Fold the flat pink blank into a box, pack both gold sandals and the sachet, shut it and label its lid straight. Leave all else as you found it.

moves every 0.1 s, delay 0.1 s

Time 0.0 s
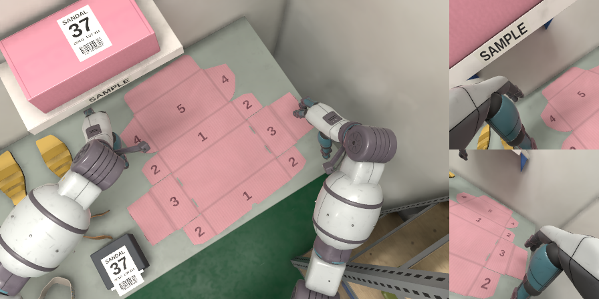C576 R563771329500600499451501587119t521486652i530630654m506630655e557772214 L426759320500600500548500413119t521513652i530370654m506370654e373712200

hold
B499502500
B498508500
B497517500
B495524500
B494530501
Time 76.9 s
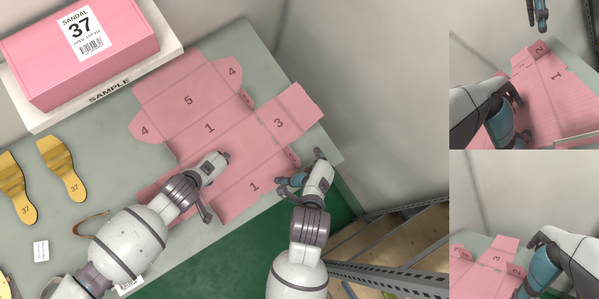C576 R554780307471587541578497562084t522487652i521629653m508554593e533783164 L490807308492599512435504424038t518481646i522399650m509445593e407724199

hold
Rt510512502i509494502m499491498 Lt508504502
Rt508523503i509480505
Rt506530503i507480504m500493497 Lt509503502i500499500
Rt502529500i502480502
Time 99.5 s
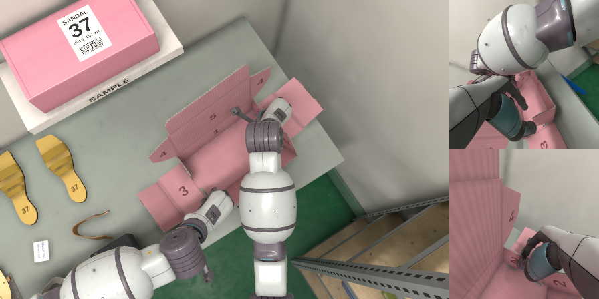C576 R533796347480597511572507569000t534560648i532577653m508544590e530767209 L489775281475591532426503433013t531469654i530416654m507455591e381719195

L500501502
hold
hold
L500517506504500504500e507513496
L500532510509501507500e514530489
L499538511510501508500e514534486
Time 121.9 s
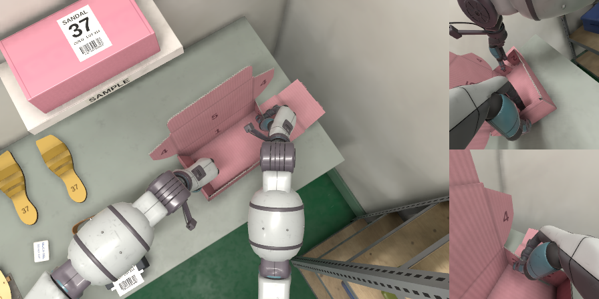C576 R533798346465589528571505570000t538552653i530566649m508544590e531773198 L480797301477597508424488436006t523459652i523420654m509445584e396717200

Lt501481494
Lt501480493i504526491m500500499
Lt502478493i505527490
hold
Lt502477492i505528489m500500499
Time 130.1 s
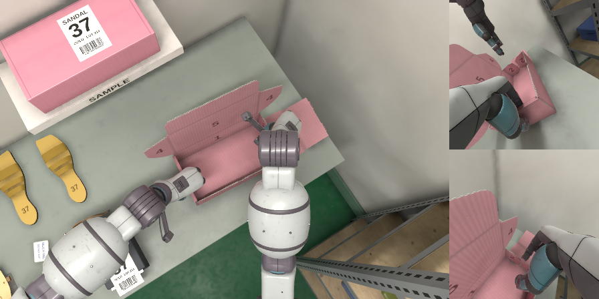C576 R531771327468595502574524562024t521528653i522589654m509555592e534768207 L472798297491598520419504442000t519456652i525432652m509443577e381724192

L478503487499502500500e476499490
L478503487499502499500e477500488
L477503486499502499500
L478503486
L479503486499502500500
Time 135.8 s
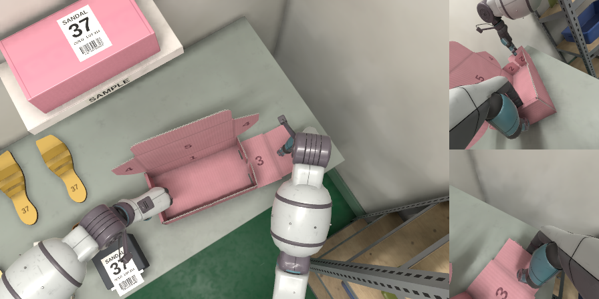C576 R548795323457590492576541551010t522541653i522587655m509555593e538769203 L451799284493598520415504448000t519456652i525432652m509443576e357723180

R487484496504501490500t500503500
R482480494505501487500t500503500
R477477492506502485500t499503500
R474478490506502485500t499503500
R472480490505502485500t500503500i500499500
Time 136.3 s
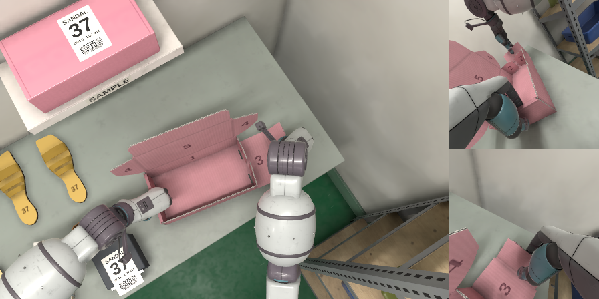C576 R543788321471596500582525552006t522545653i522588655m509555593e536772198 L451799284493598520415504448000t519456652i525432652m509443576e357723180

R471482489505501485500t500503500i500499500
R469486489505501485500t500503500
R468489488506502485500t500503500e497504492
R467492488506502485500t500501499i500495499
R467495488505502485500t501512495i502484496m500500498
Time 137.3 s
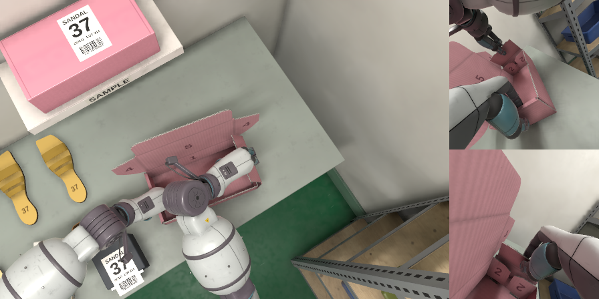C576 R514775309524595521583469546000t523560649i525578653m509554589e524778189 L451799284492598520415504448000t519456652i525432652m509443576e358723180

Rm500500496
Rm500500496
hold
Ri499472488m500500497
R502501502499499501500t500512494i498485494m500500499
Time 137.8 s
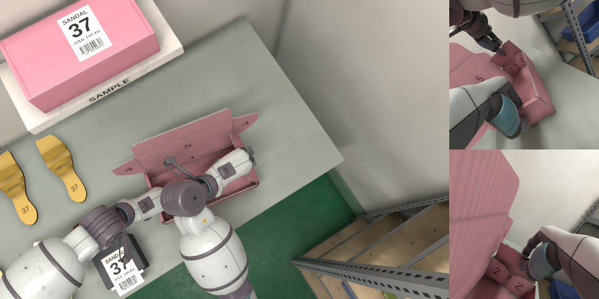C576 R513776308525594521583467545000t526560649i530577653m509554582e524778189 L451799284492598520415504448000t519456652i525432652m509443576e358723180

R507500504499499502500t499500500i499500500m500500502
R511499505498499503500t500499500i501500500m500500502
R512499505498499504500i501500500
R512500506498499505500t500499500i501500500
R513501506498499505500
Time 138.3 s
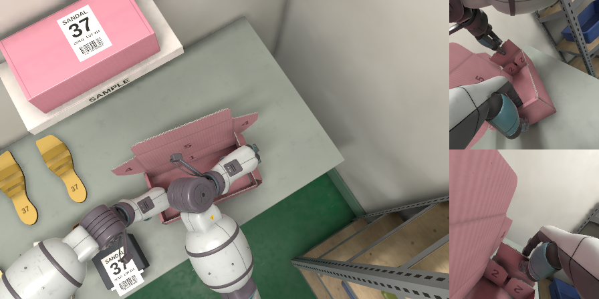C576 R517775310521596519584472546000t527558650i530579654m509554582e525778190 L451799284492598520415504448000t519456652i525432652m509443576e358723180

R515501507498499505500t499494500i500505500m500500501
R516502508498499506500t497480502i498513501m500500505
R517502508497499507500t496473503i494519501m500500507
R517502508497499507500t497474503i494522500m500500507
R517496508497499507500t498480501i494514499m500500505
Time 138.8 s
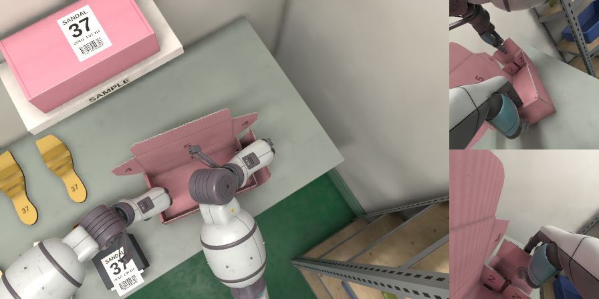C576 R524776313511598515586483549013t524540652i528593655m509554587e527777192 L451799284492598520415504448000t519456652i525432652m509443576e357723180

R515489507497499507500t499485501i497508500e506494512
R516481508498499508500t499490500i498503500m500500502e507492516
R519477509497499508500
R527480514497499511500i499500500
R538492521496498515500i500499500
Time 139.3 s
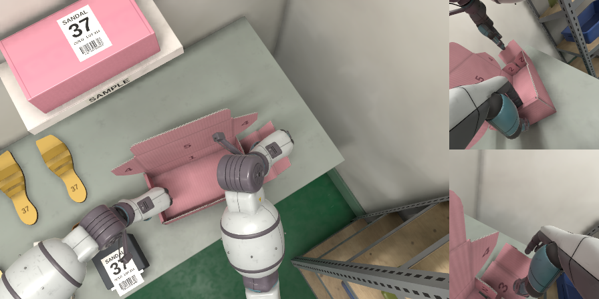C576 R531770316498599511586496551043t522517653i522608655m509554592e529773199 L451799284492598520415504448000t519456652i525432652m509443576e357723180

R546505525496497517500i500498500
R547513526496497516500i500497500
R542520523497498514500i500497500
R533526518497498511500i500497500
R522532511497499508500i500497500
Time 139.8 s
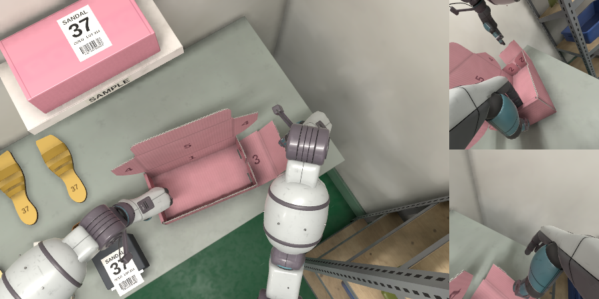C576 R552770328469595502580526554043t521516653i521605654m509554593e534765211 L451799284492598520415504448000t519456652i525432652m509443576e357723180

R511534506498499506500i500497500
R499533501499500504500i500497500
R488527496499500503500e495509489
R479516492
R475504490i500499500
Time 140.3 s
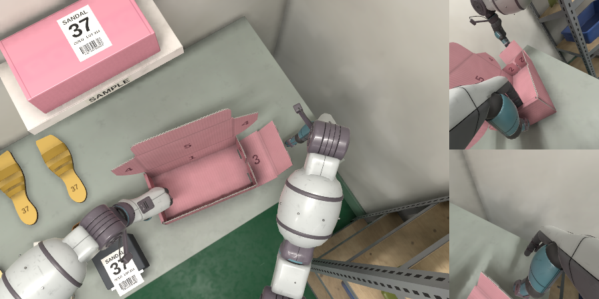C576 R556786330457590497576537554041t521516653i522601654m509554593e535765210 L451799284492598520415504448000t519456652i525432652m509443576e357723180

R474495490501500498500
R474490490501501497500
R475488491501501497500
R476488491501500498500
R476490491501500498500
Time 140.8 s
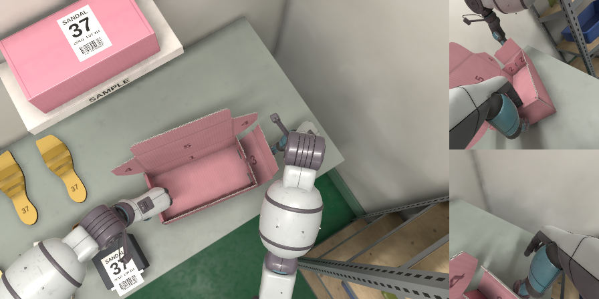C576 R544784324460592499577534554041t521516653i522600654m509554593e528770205 L451799284492598520415504448000t519456652i525432652m509443576e357723180

R475493490500500498500t500499500
R474496490500500498500
R474498490500500498500
R474502490500500498500
R475505491
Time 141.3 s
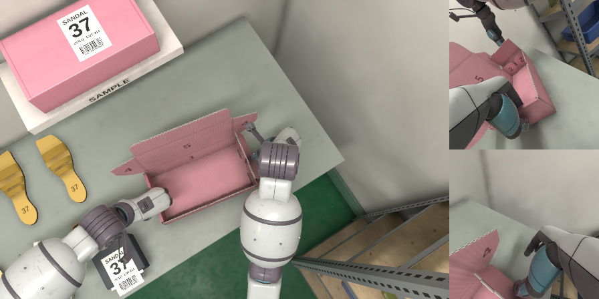C576 R532779319464593501579530554041t521516653i522600654m509554593e522773200 L451799284492598520415504448000t519456652i525432652m509443576e357723180

R476510492499500501500
R478515493499500502500e496505489
R481520494499499503500t500498500e508505488
R485524495498499504500e510504488
R490521496498499504500t501497500e503503492
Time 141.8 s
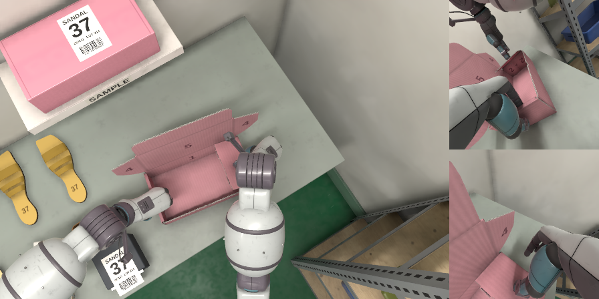C576 R519784314463593501579530554040t521517653i522600654m509554593e519776195 L451799284492598520415504448000t519456652i525432652m509443577e357723180

R495511499e499502495
Re500501498
hold
hold
R500502501t500501500
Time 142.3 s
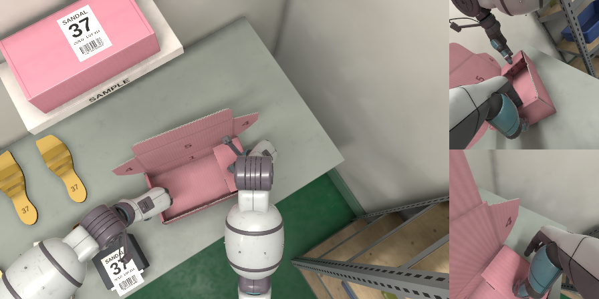C576 R516789312460592499577534554043t522514653i522600654m509554593e520777192 L451799284492598520415504448000t519456652i525432652m509443577e358723180

R499504497502501498500t500504500i500496500 L498507499t502493499i501504499m500501501
R497507491506502494500t499506500i500495500e507508478 L498505499t501500500i500501500m500500501
R496508488508502491500i500495500e519509472 L498502499t500501500i500499500
R497508490508502490500t499504500i500495500e522506476 L498500499
R498508495507502490500t499499500i500495500e514504483 L499497500t500501500i500499500
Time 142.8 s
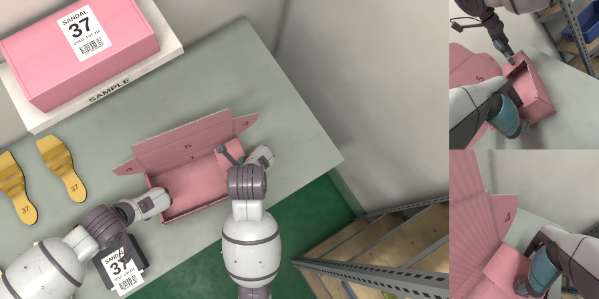C576 R515792310467594506580525554037t522518653i522596655m509554593e524779186 L451799284492598519415504448000t519457652i525431653m509442577e357723180

R498508499505502489500i500495500 L500493502500502500500t501502500i500499500
R498507500504502489500i500495500 L501486503500506500500t501506500i499494500m500501502e498486507
R498506500504503489500i501495500 L502476503499510501500t502510500i498487501m500501505
R499506500505503489500i501495500 L500467502499508499500t502512501i498485502m500501507
R499507501505503489500i500495500 L496463499500502496500m500502509
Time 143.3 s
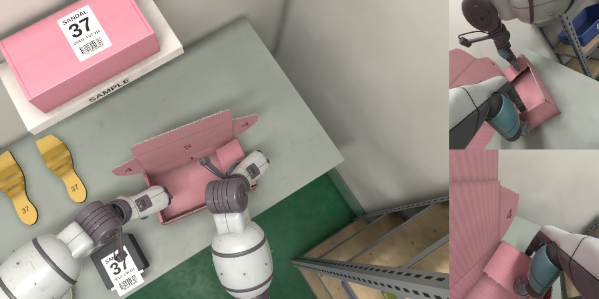C576 R515794309485598516585504553034t521517653i522588655m509554593e527781181 L451792284493598520411503455010t520464652i524424653m509444580e356717182

R499507501505503489500t500508500i500495499 L485466495498493494500i499495501m500501504
R499507501504502488500t501508500m500500499 L475475490495484495500i499498500m500502506e474490485
R499507501504502489500t501509499i501496499 L467484488492478496500
R499506501504503489500i500496499m500500498 L465488487491476496500i500499500m500501504
R500505501505503490500t500505500 L464488487490475497500m500499502
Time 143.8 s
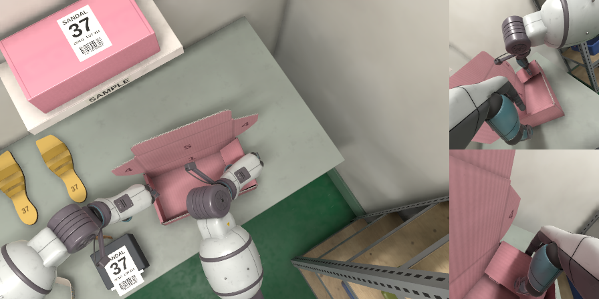C576 R516795310506597525586483548026t521522653i523582654m509554591e528781179 L442776280497599514420506440022t521472653i522412655m509447590e345711177

R500504502505503490500t500504500i500497500 L464487486490475497500m500499502
R500504502504502491500i500497500e503499501 L473489489493481498500
R501503501503503493500t501504500i500496500e503499502 L487496495496491499500
R503503501503504496500t501505500i501495500m500500499
R503503501502504498500t501506499i501495499 L501502501
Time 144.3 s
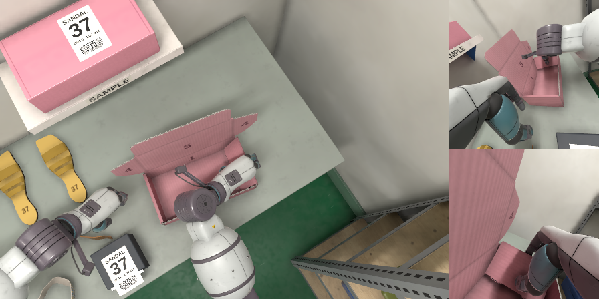C576 R516796311521593531584466543021t521526653i523580654m509554589e528781179 L427770274500600501446501416023t521472653i522412655m509446593e336710168

R502502501501504499500t501506499i501495499 L501501500500500500500
R502502501501504500500 L500501500
R503502501502504500500t501505499i500496499
R503503501502504500500t501506499i500495499
R503503501501503500500t501507499i501495499
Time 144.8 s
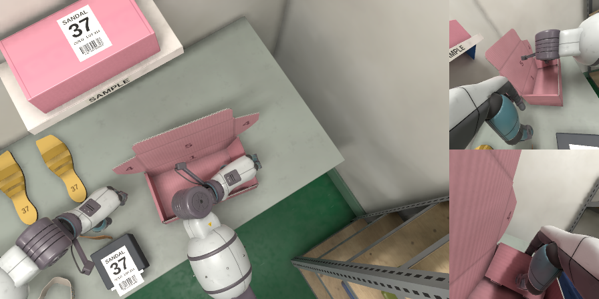C576 R518796311526591532586463536016t521529653i524576654m509554588e526781180 L427771274500600500447500415023t521472653i522412655m509446593e336710168

Rt501507499i501494499m500500499
Rt501509499i501493498
Rt501510499i501492498
Rt501511498i501491497
Rt501512498i501490497
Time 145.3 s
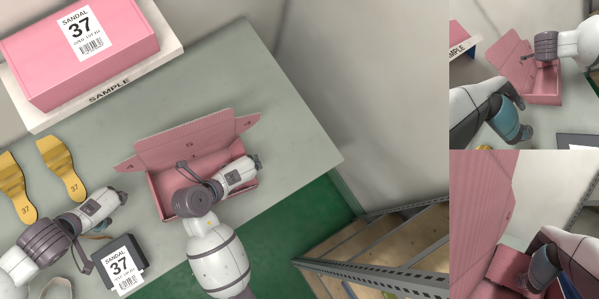C576 R518796311527591532587462533013t522531653i524574654m509555587e525781181 L427771274500600500446500416023t521472653i522412655m509446593e336710168

Rt502513497i502488497m500500499
Rt502514497 L499500499
Rt502515497i502486496 L499499498
Rt502516496i502485495m500500499
Rt502517496i503484495
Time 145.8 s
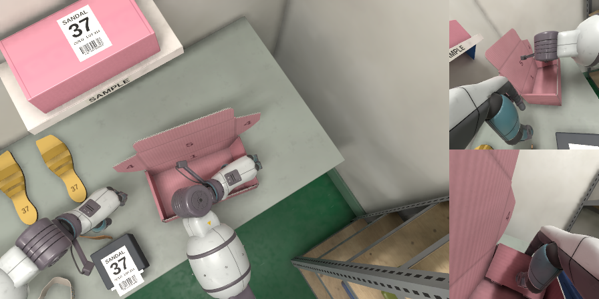C576 R518796311527591532587463533011t522533653i524573654m509555586e525781181 L427770274500600500446500416023t521472653i522412655m509446593e336710168

Rt502518496i503483494m500500499
hold
Rt502520495i503481493m500500499
hold
Rt502521494i503479492m500500499
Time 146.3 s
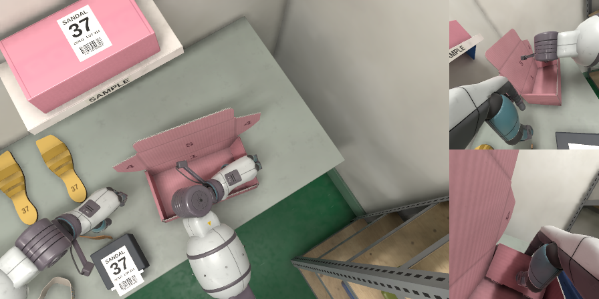C576 R519796311527591532587463532009t522534653i525572654m509555585e525781181 L427770273500600500446500416023t521472653i522412655m509446593e335710167

hold
Rt503522493i504477491m500500499
Rt503523493m500500499
Rt503524493i504476491m500500499
Rt503524493i505475490m500500499
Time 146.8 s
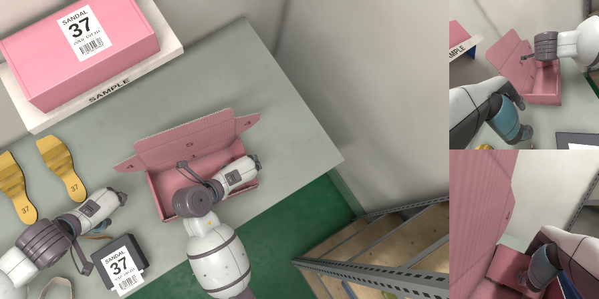C576 R519796311527591532587463532008t522535653i524572654m509555583e525781181 L427770273500600500446500416023t521472653i522412655m509446593e335710167

Rt503525492i505474489
hold
Rt499526491i498473487m500500499
Rt503527491
hold
